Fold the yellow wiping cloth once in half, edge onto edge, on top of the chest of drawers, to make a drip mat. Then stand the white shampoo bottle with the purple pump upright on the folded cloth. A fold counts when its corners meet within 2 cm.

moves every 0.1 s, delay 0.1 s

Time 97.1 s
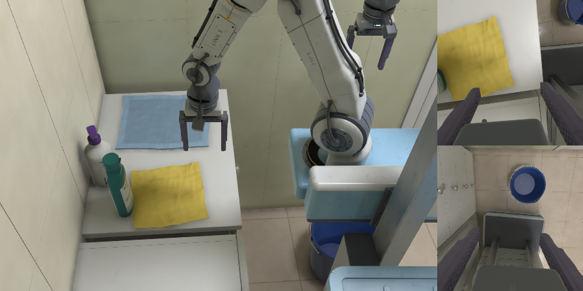C548 R591685491500600500600500500080e632584443 L491712447500600500600500499080e527586432

hold
R500502500 L500502500
R500506500e500506500 L500506500e500506500
R500513500e500513500 L500513500e500513500
R500521500e500521500 L500521500e500521500
R500529500e499527501 L500529500e498527501
R500534500e498530502 L500534500e496531502
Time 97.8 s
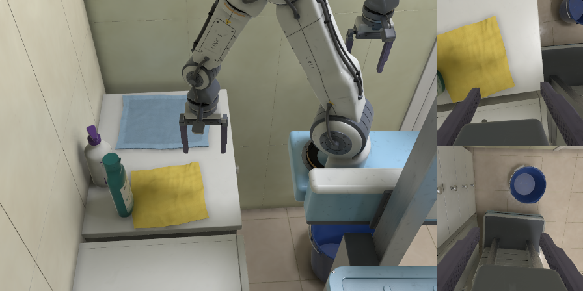C548 R591688491500600500600500500080e632587443 L491715447500600500600500499080e527589432

R500534500e499531501 L500534500e497532501
R500533500e499531501 L500533500e498532501
R500531500e500531500 L500531500e499531500
R500531500e500530500 L500531500e500531500
R500531500e500530500 L500531500e500531500
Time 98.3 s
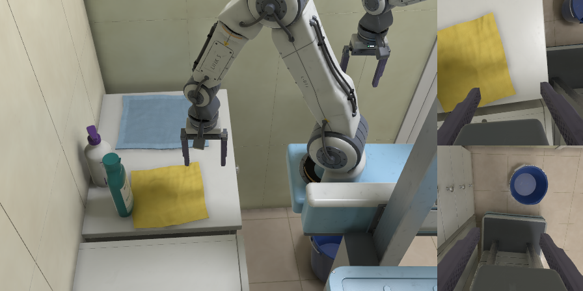C548 R591701491500600500600500500080e631599444 L491728447500600500600500499080e526601432

R500530500e500530500 L500530500e500530500
R500528500e501529499 L500528500e501529499
R500529500e500529500 L500529500e501529500
R500528500e501529499 L500528500e501529499
R500530500e500530500 L500530500e500530500
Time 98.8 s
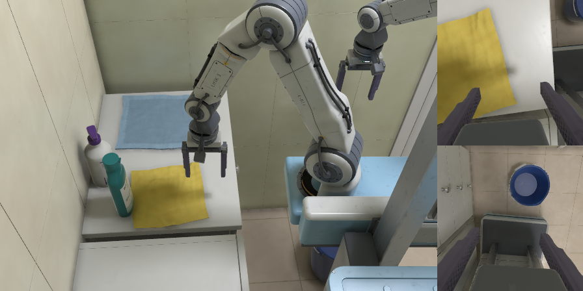C548 R591712491500600500600500500080e631610444 L491739447500600500600500499080e526612432

R501529500e500530500 L500529500e501530500
R501529500e501530499 L500529500e501530500
R500526500e502529498 L500526500e504528498
R500521499e502526497 L500521500e506524498
R500513500 Le505516498
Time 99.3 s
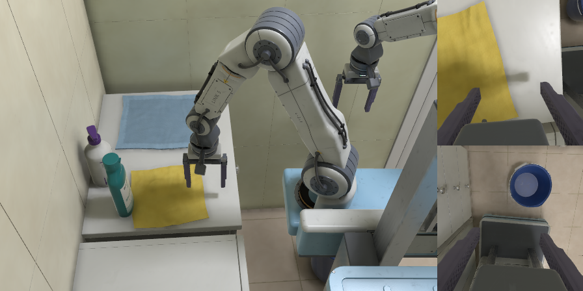C548 R591723491500600500600500500080e631621443 L491750447500600500600500499080e526623432

hold
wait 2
R500501500
hold
hold
R495501500501497500500 L500501500500496500500
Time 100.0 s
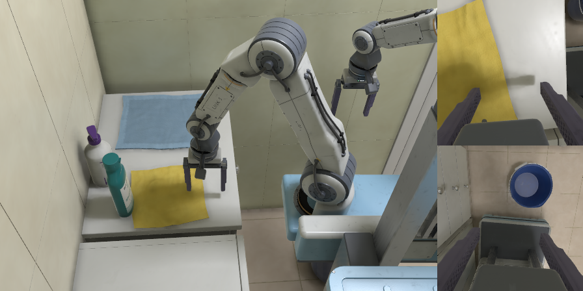C548 R591726491500600500600500500080e632626443 L491753447500600500600500499080e527627432

R490502500501493500497 L499501501500492500500
R482503500502488500500 L498501502500486500500
R476504500503484500496 L497501503500481500500
R472505500504481501500 L497501504500476500500
R471505500504480501497 L497501505500474500500
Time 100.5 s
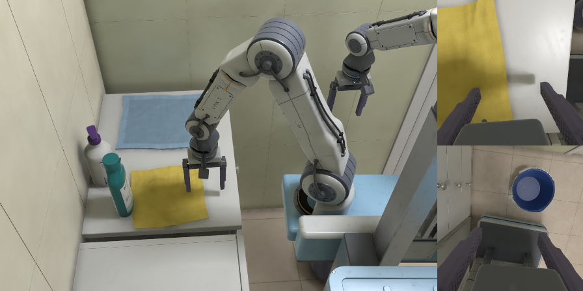C548 R586727491500600502599500511075e630626443 L491753447500600500599500514080e527627432

R470505501504479501500 L497501505500472500500
R469505501504479501500 L497501505500472500500
R469505501504479502500 L496501505500472500500
R469505500504479502496 L496500505500472500500
R469505500504479502500 L496500505500472500500
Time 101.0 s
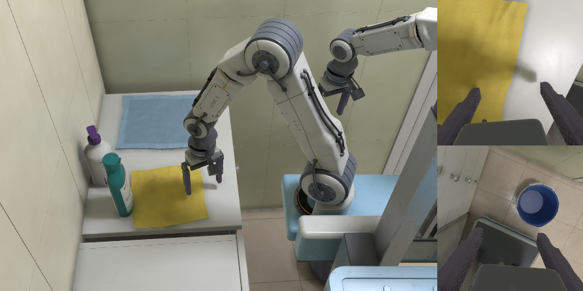C548 R575729492497600507593500538068e624629444 L489754449500600500588500548080e526628433

R468505501504479502497 L496501505500472500500
R469505501504479503500 L496501504500472500500
R469505501504479503500 L496501504500472500500
R469505500504479503500 L496501504500472500500
R469505501504479503496 L496501505500472500500
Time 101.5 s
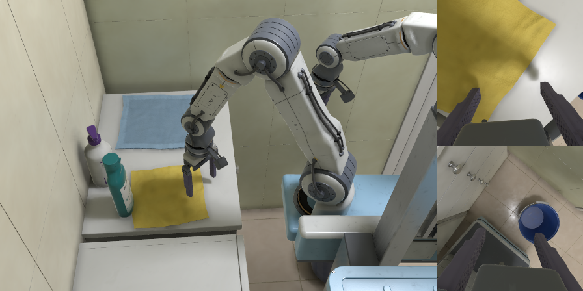C548 R563731492492599511579500561065e619632445 L488754451500600500565500576080e525629434

R469505500503478503500 L497501505500472500500
R469505501503478504500 L497501505500472500500
R469505501502479504500 L497501505500472500500
R469505500502479504495 L496500505500471500500
R468504501502479504500 L496500505500471500500
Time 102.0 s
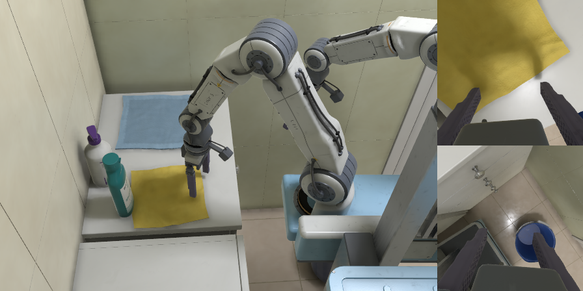C548 R551733492485598511559500581056e614635447 L487754453500600500533500594080e523630435

R469505500502479504500 L496501505500472500500
R469504501502479504500 L496502505500472500500
R469505501502479504495 L497503504500474500500
R469504501502479505500 L497508503500477500500
R469505500502479505500 L498513502500481500500
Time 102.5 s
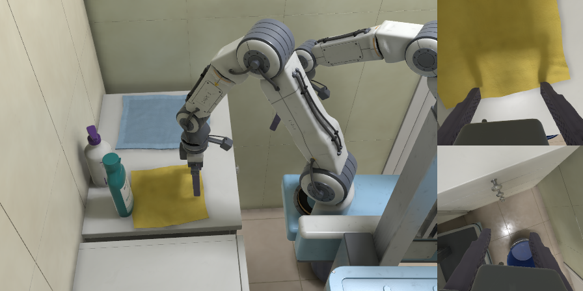C548 R539735492477597508535500594051e608640449 L485755455500600500498500600080e522631436

R469505500501479505500 L499516501500487500500
R471505500501480504497 L500516501
R475504501501483504500 L500511500
R480503501501486503500
hold
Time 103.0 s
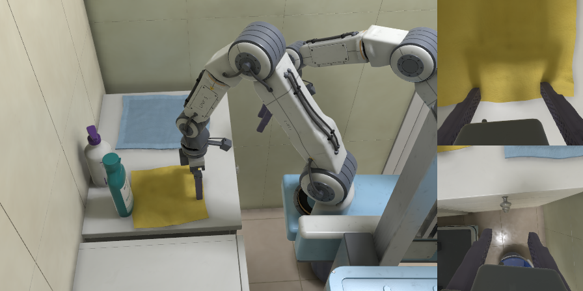C548 R529736493471596503510500600048e603646452 L485760455500600500483501599080e519633438

R493501500500495501500
hold
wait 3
L501502500
L503502501
L507502502500501500500
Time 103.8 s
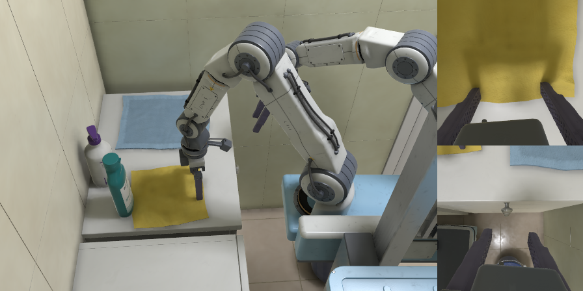C548 R526737493469595501504500600048e602648453 L485760455500600500483500599080e518634438

L512502504
L519502506500503500500
L525502508500504500500
L529502509500505500500
L531502510500505500500
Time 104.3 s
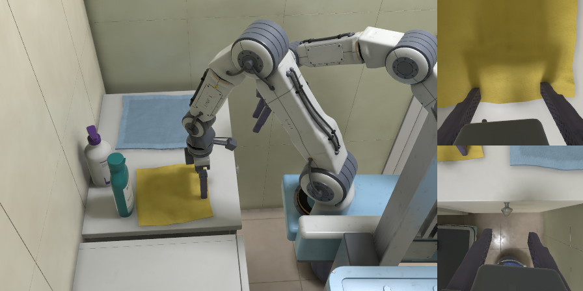C548 R526737493469595501504500600048e602648453 L489760457500600500485500599080e520632440

L532502510500505500500
L531502510500505499500
L528502509500504499500
L523502507500504499500
L516502505
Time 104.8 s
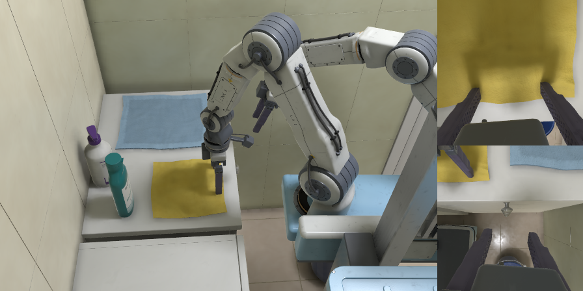C548 R526737493469595501504500600048e602648453 L500760460500600500491500600080e526630442

hold
hold
hold
hold
hold
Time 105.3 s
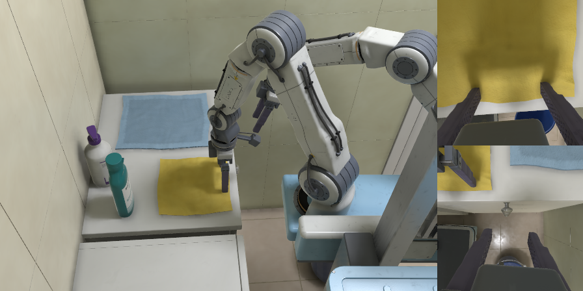C548 R526737493469595501504500600048e602648453 L503760462500600500493500600080e528630443

hold
R494502497500499501500 L501494500
R487503493499498502500 L499485501500500500490
R480505490499497503500 L487475506500500500490
R476506488499496503497 L473469511499500500484
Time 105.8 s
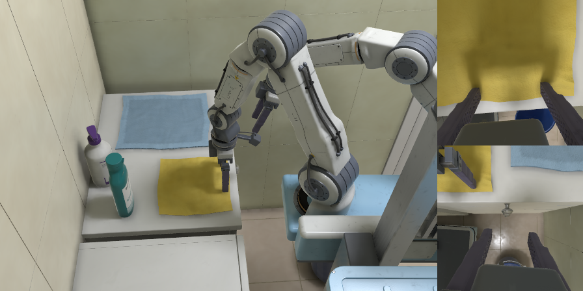C548 R525737492469595501503500600048e601648453 L504759462500600500494500600080e529629442

R474507487499496503500 L459471517
R473508487499495503500 L449475521498500500484
R472509486499495504500 L444482523
R472510486499495504500 L441489524498501500475
R472512486499495504500 L443496524
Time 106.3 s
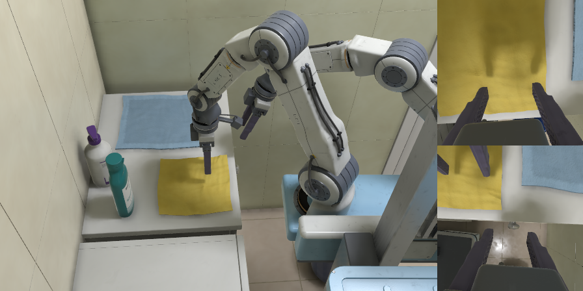C548 R515740487465594498497501600045e596654453 L490749468500600498493502600054e528629441

R472514486499495504497 L446501523499501500496
R471515486499496504500 L455504519499500500500
R472516486499496504500 L465504514
R474516487499496504500 L478503509
R478514489499496503500 L488502505500500501500
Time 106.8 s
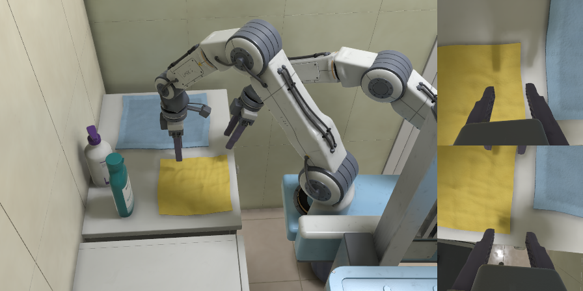C548 R505745482461592494491502600042e590661452 L470749476501600497494503600041e517638447

R485510493
hold
R496502498 L500500500
hold
hold
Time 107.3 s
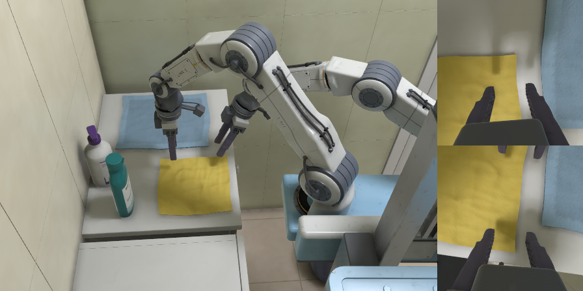C548 R499749479459591492488503599042e587667452 L467749477500600497494503600041e515639448

hold
R496509499 L501509499
R492518498 L501518499
R487527498 L501527498
R485531498 L501530499
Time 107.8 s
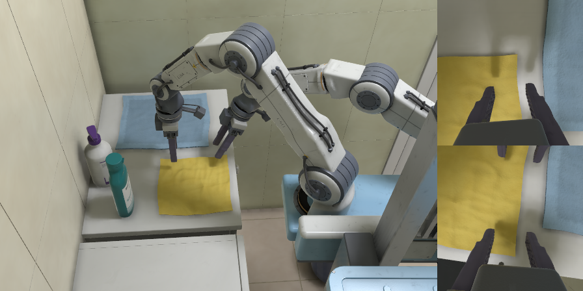C548 R498751479459591492488503599042e586668452 L468752477500600497494503600041e514640448

R487527498 L501526499
R492521499 L500520499
L500512500
R499506500
hold
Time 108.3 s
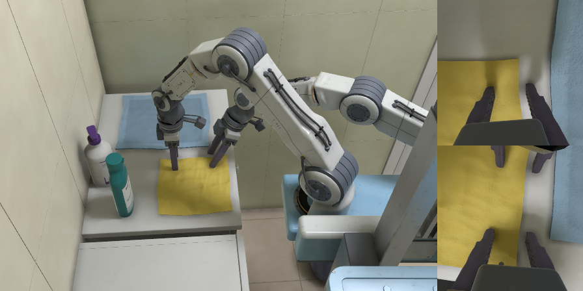C548 R494760478459591492488503599042e582678453 L468760476500600496494504600041e511644450

L500502500
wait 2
R500502498 L500502498
R500502496500500500489 L500502496499500500490
R501502494 L500502493
R501502492500500500489 L501501491499500500490
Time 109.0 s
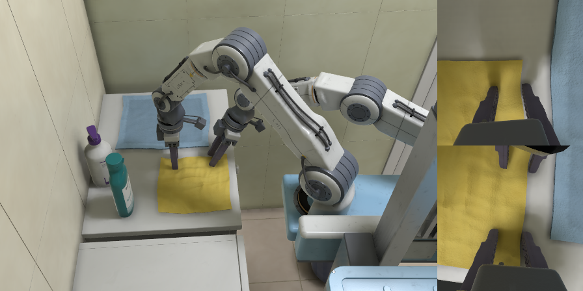C548 R494760478458591492488503599031e582678452 L468760476500600497494503600031e511644450

R501502491 L501502490
R501502491500500500490 L501502491500500500490
R501502491 L501501491
R501503492499500500495 L501502493500500500494
R502503493499500499495 L501502494500500500494
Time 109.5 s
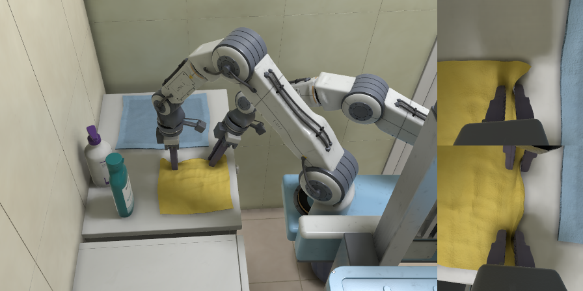C548 R494760475458590493488502599003e583675451 L468760473500600497494503600003e511643449

R502503495 L501502496
R501502496 L501501496
R501501497 L501500497
R501496498 L501495498
R501490497 L500489498
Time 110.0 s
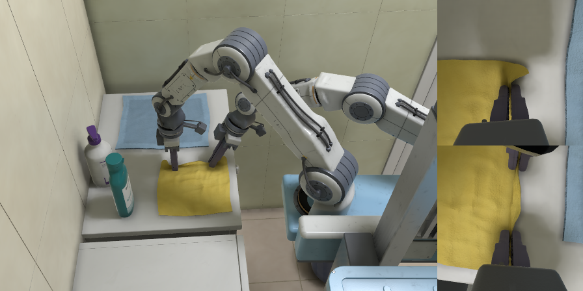C548 R494760474458591492488503599003e582674450 L468760471500600497494503600003e511643448

R501483496 L500482496
R501478494 L500479494
R501483494 L500483495
hold
L500495499
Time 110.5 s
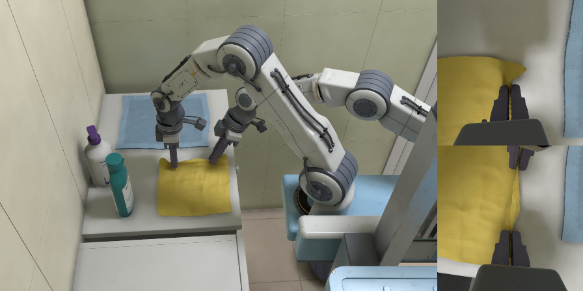C548 R494754472459591492488503599003e583671449 L468755470500600497494503600003e513640446

hold
R500499500
hold
R500499499 L500499499
R501494494498499501500 L500494493
R501488486496498502500 L501487486
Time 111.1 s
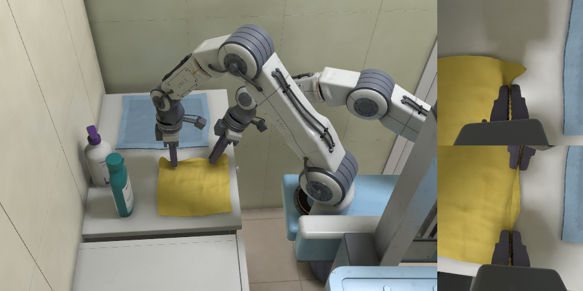C548 R494753472459591492488503599003e584670449 L468754470500600497494503600003e514639445

R501479475492497504500 L501478475
R502473465489495505500 L501473466501500500500
R502476458487494506500 L501476459
R503482454486493506500 L502482455501499500500
R503494453485493506500 L502494454501499500500
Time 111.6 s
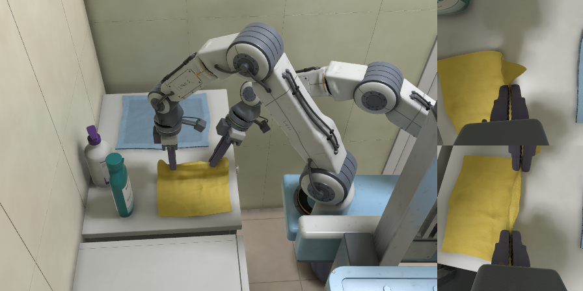C548 R495746461454587480483514598003e586664447 L468746459500600498494502600003e518634439

R503504454485493506500 L501504454501499500500
R502512458486493506500 L501513458501499500500
R502518464487493506500 L500520463501499500500
R502521472489494505500 L500523472
R501521481491495504500 L500523480
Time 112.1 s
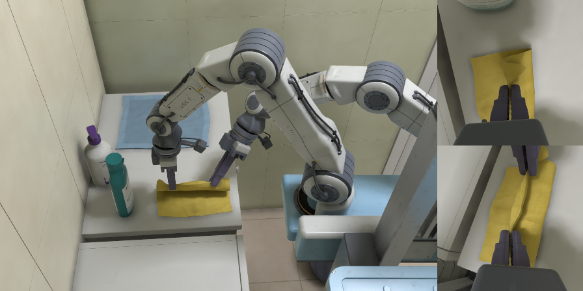C548 R496748445451578461472529592003e586662445 L469749443500600499493501600003e518632430

R501515489 L499516489
L500510494
R501504499499499501500
R501502500
L499500500
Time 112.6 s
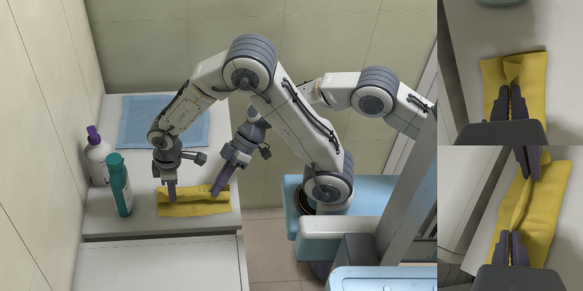C548 R496752441450573454468534589003e585666446 L469754439500600499493501600003e515634429

L499499500501500500500
hold
hold
hold
hold
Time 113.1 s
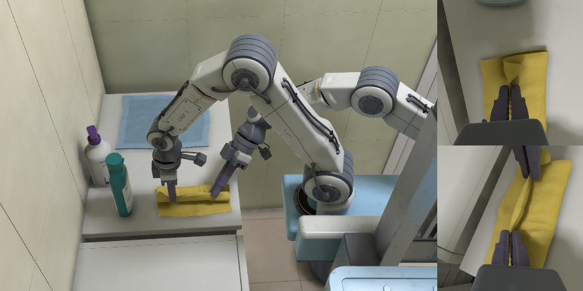C548 R496753441450573454468534589003e585666446 L469754439501600500493500600003e515634428

R502505497500499500500 L500506497500499501500
R502510494 L500511493
R503511490500498499500 L500514489500498501500
R503508488500498500508 L500512487500498501508
R506502486 L497506486
R509497484500499500506 L496502484500499500505
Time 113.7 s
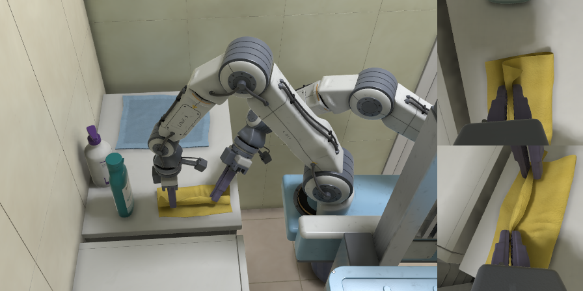C548 R496755439451573453467534588010e584667446 L469757437500600500491500600011e513635428

R512496483 L492499483
R515498482 L489499483
R515502484 L489503484
R514506487 L490506486
R510509491 L493509490
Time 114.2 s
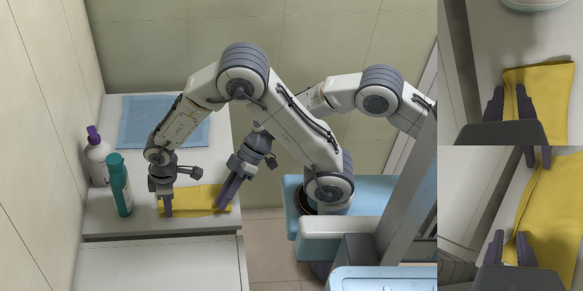C548 R500755433451573453466534588016e585662443 L466758431500600500490500600016e511636424

R506510494 L495510494
R503508497
R501504498
R501494499 L500494499
R501485500 L500486500
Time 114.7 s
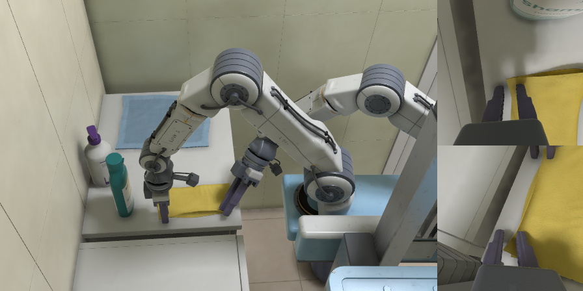C548 R503757430451573453466534588016e585661442 L464760428500600500490500600016e508638423

R505472500 L502473500
R510462502500500500506 L504463501499500500507
R520459504 L506458502
R527460505500500500528 L509460503500501500524
R528467504 L509467503
